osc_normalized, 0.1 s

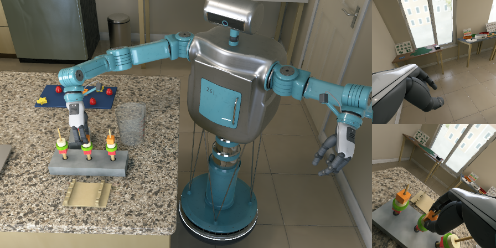R 668 -237 144, -8 11 -99, 79 61 0, 19, tips 15 28 124, 21 63 125, 4 62 126. L 456 509 291, 34 -37 -87, -73 -68 0, 14, tips 15 -27 124, 15 -67 125, 7 -44 74. Base. Camera 1266 604 991, -65 -44 -62, -59 81 4

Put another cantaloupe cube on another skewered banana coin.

[0.000, 0.000, 0.003, 0.000, 0.000, 0.000, 0.62, 0.000, -0.016, 0.003, 0.000, 0.010, 0.003, 0.000, 0.009, 0.003, 0.000, 0.000, 0.000, 0.000, 0.000, 0.000, 0.70, 0.000, 0.000, 0.000, 0.000, 0.000, 0.000, 0.000, 0.000, 0.000, 0.000, 0.000, 0.000]
